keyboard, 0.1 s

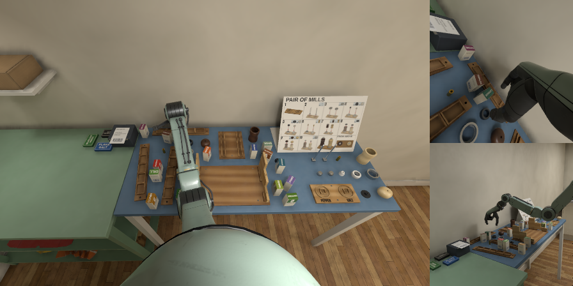R -186 686 672, 11 99 12, -38 -7 92, 41, tips 19 15 149, 20 98 150, 8 53 89, -14 48 80. Base. Head 5 50. Camera 835, 0 77 64, 100 0 0

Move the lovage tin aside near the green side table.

> a4 f6 w8 k1 e4 j2 x1
